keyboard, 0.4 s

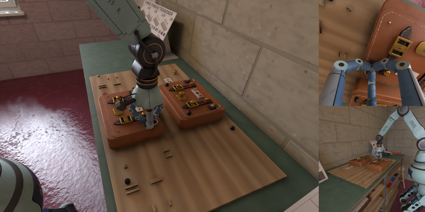R -27 426 441, 0 100 0, -20 0 98, 7, tips 0 -11 132, 10 5 131, -10 5 131. Base. Camera 503, 2 63 78, 100 -3 0

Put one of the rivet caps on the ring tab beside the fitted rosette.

> f7 x7
